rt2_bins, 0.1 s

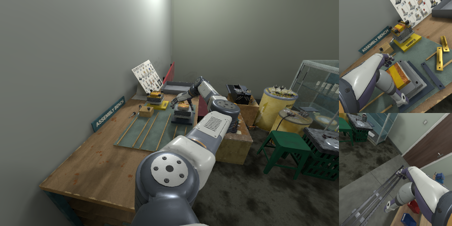R 624 1 275, 0 0 -100, 100 0 0, 96, tips 15 -12 123, 21 106 124, 4 106 125, -13 107 122, -28 104 102. L 245 888 102, 1 13 -99, 88 -48 -6, 96, tips 16 22 118, 21 -112 121, 3 -107 124, -12 -103 122, -28 -110 98. Base. Head 83 31. Camera 61 89 556, 10 85 -52, 99 -12 0

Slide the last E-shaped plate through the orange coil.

0 128 128 128 128 128 128 0 128 128 128 128 128 128 128 128 128 128 128 128 128 128 128 128 128 128 128 128 128 0 128 128 128 128 128 128 128 128 128 128 128 128 128 128 128 128 128 128 128 128
